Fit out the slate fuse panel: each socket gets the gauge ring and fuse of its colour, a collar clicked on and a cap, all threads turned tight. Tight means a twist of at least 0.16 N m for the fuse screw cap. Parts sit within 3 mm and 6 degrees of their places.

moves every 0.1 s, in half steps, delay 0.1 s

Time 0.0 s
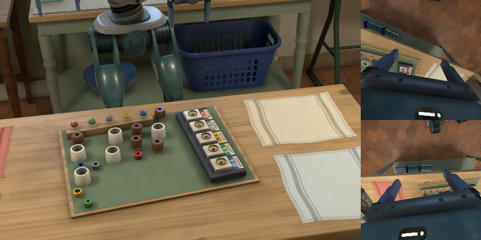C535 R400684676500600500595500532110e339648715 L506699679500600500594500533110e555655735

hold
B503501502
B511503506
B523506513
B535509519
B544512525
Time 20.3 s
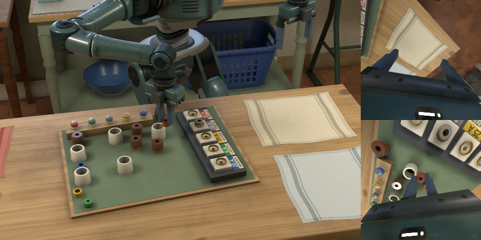C535 R487739598499600500582501443022e416681621 L586699642500600500581500559110e616655710

R572498574
R563500567
R551502554
R537508542
R526512527e529502488
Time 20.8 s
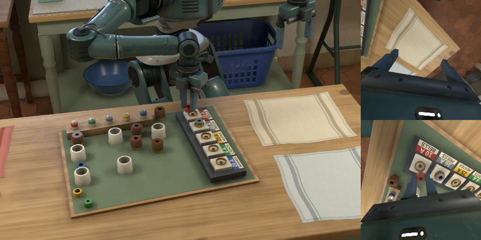C535 R504739615499600499582500443022e429683613 L586699642500600500581500559110e616655710

R514510514
R505504505
hold
hold
hold
hold
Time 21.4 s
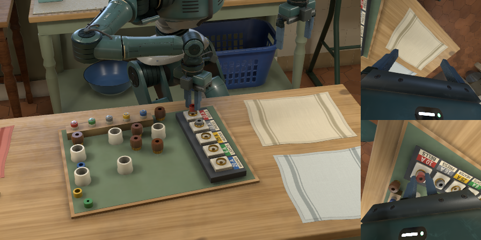C535 R506741618499600499582500443022e432683612 L586699642500600500581500559110e616655710

hold
R498504498
R498510498
R500514498
R500512500
hold
R500502500
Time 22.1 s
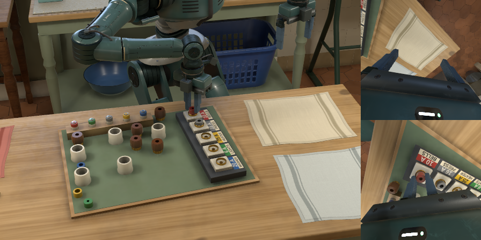C535 R506743618499600499582501443022e432684612 L586699642500600500581500559110e616655710

hold
hold
R500504500
R500508500
hold
hold
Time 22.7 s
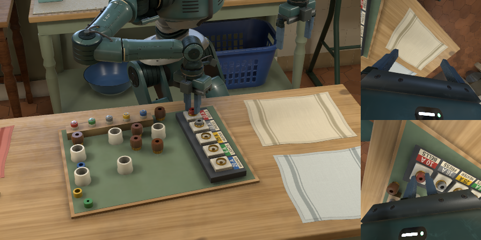C535 R506745618499600499582500443022e432685612 L586699642500600500581500559110e616655710

hold
R500500500500502500510
hold
hold
hold
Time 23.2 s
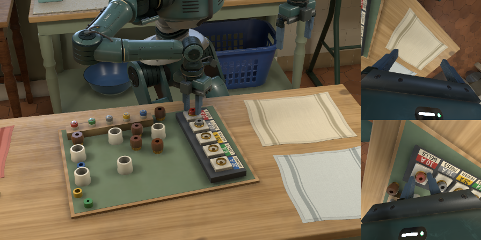C535 R506745618499600499582500442032e432685612 L586699642500600500581500559110e616655710

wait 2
R496480499
R489460493
R471458479
R449472464
R432488452
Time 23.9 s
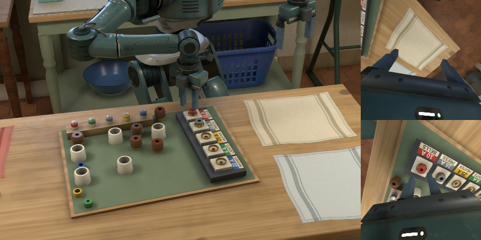C535 R502738615499600499582500442032e429682613 L586699642500600500581500559110e616655710

R421500445
R416506442
R414506440
R412506440
R410508441
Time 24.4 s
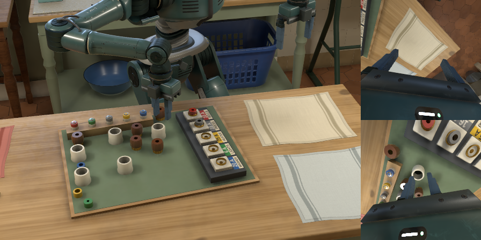C535 R480738600499600500582501442032e412680624 L586699642500600500581500559110e616655710

R412508440
R412506440
R414506440
R412506438498500500500
R412506440
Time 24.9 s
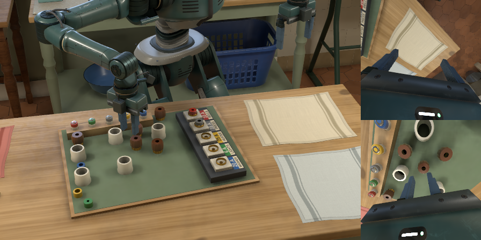C535 R457740585500600501582501442032e402678633 L586699642500600500581500559110e616655710

R412506440
R414506440498500502500
R416508442
R425508451
R439508459
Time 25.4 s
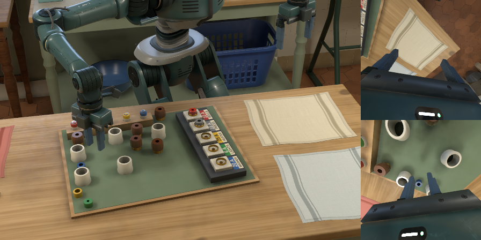C535 R435742570500600500582500442032e400678635 L586699642500600500581500559110e616655710

R454510469
R469514478
R484512488
R496504497
hold
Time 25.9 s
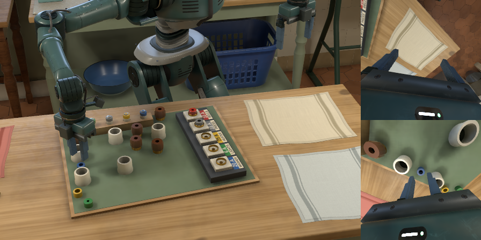C535 R426744564500600500582500442032e402679634 L586699642500600500581500559110e616655710

hold
hold
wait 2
R500522500500496500500
R500542500500494500500
R502548502500494500500
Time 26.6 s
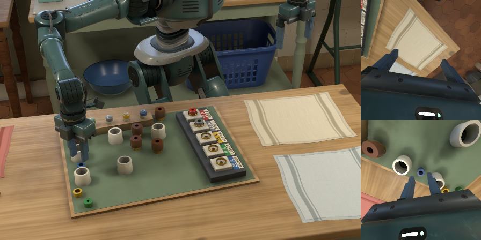C535 R426747564500600500583500444032e402679634 L586699642500600500581500559110e616655710

R500538502
R500522500
hold
hold
R500500500500500500481
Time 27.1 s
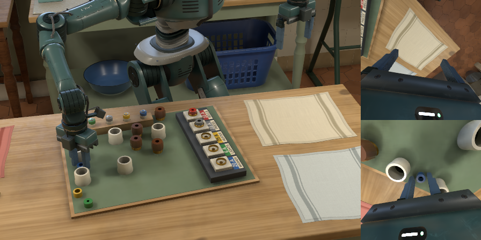C535 R426754564500600500584500445032e403680632 L586699642500600500581500559110e616655710

hold
hold
hold
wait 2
R502478500
R510456499
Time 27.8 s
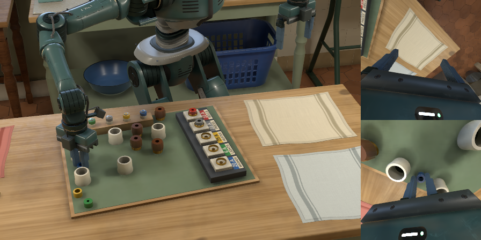C535 R426753564500600500584500445022e403680633 L586699642500600500581500559110e616655710

R532446498
R558452497
R584470494
R598488492
R608496493
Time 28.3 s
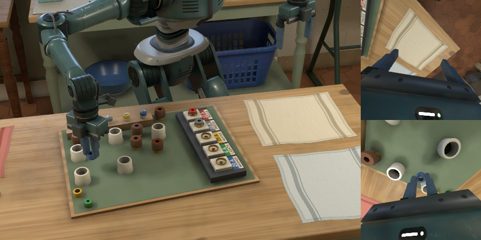C535 R440742563499600500584500445022e407681628 L586699642500600500581500559110e616655710

R608498493
R612496494
R610496492
R608496493e564506460
R610496492e571502459
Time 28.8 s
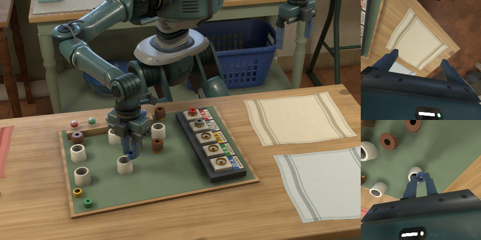C535 R465741561499600500584501445022e419684619 L586699642500600500581500559110e616655710

R610496492
R608498493
R610496492
R608496493
R608496493
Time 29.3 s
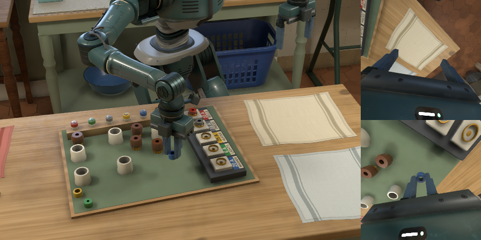C535 R497740558499600500584501445022e444685608 L586699642500600500581500559110e616655710

R604496493
R590498495
R574500495
R556506495
R538510497498500500500
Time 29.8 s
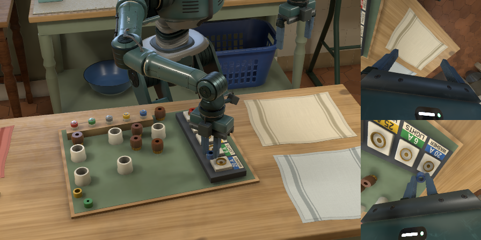C535 R519739557499600500584501445022e463685606 L586699642500600500581500559110e616655710

R520510500
R506504499
hold
hold
hold
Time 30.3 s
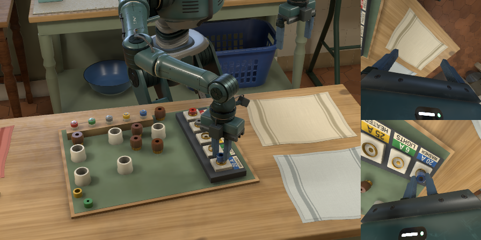C535 R524741556499600499584501445022e469686607 L586699642500600500581500559110e616655710

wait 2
R502504502
R502508504
R502510504
R500510500
hold
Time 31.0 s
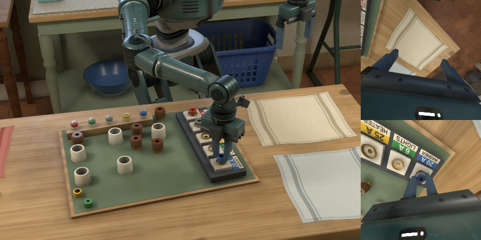C535 R525742557499600499584501445022e469687607 L586699642500600500581500559110e616655710

hold
hold
R500504502
R500508502
R500506500
hold
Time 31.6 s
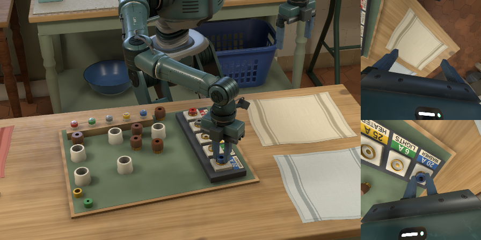C535 R525744557499600499584501445022e469687607 L586699642500600500581500559110e616655710

hold
R500502500500500500510
hold
hold
hold
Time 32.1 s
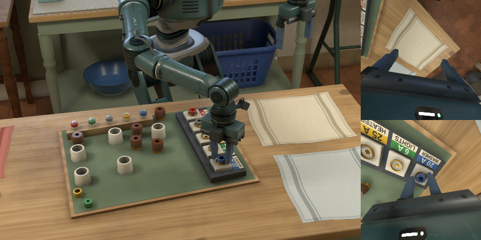C535 R525744557499600499584501445032e469687607 L586699642500600500581500559110e616655710

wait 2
R496478499
R485460494500504500500
R464460486502518498500
R441474481504534498500
R418490474504552498500
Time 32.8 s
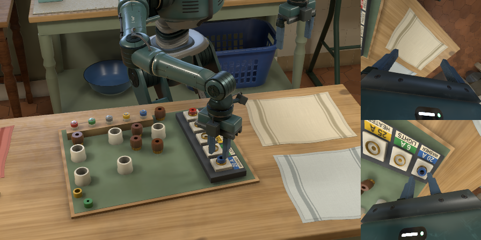C535 R521738556499600500581500441032e466685606 L586699642500600500581500559110e616655710

R406502469503564496500
R399508466505576493500
R403506466503582492500
R407504467503586492500
R409506469501586492500
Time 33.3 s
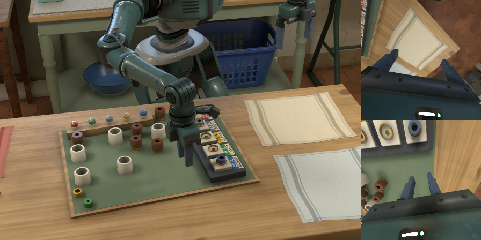C535 R498738548505600502533500406032e450685607 L586699642500600500581500559110e616655710

R413506468499584492500
R413504468499584492500
R415504468497584492500
R411506467495586493500
R407506463495586493500
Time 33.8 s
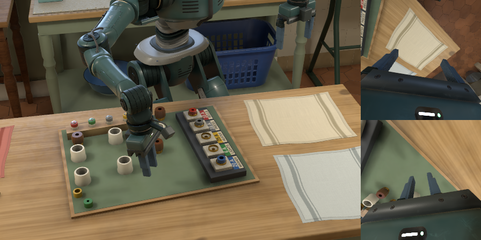C535 R475739540512599495457501410032e436686611 L586699642500600500581500559110e616655710

R405506463493582495500
R397504462491582495500
R397504464492574497500
R407506467494562497500
R426508473496548499500
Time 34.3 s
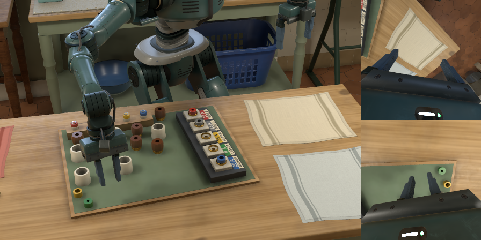C535 R448741530508598481407501463032e428686614 L586699642500600500581500559110e616655710

R445512481496530500500
R464514486498514502500
R481510494
R494502499500502500500
R500500500
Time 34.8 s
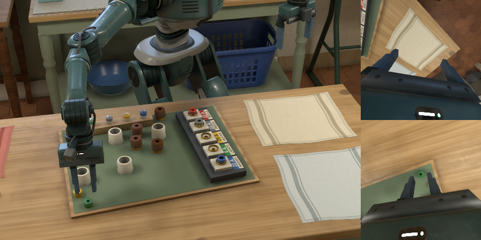C535 R436744526503597477401501487032e430687613 L586699642500600500581500559110e616655710

hold
hold
R500500500
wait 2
R502522500498500500500
R504542500
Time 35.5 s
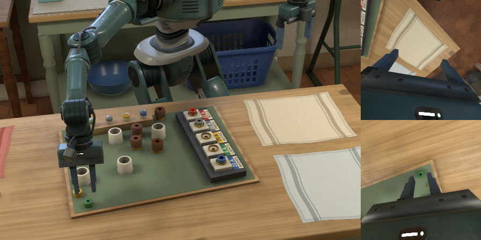C535 R436744526504597477401501488032e430687613 L586699642500600500581500559110e616655710

R504548500498498502500
R502538498
R500522500
R500508500
hold
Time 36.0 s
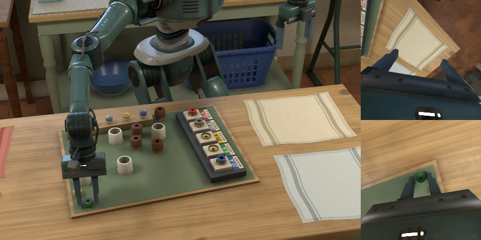C535 R436753525503597476401500487032e431690613 L586699642500600500581500559110e616655710

R500500500500500500481
hold
hold
hold
hold
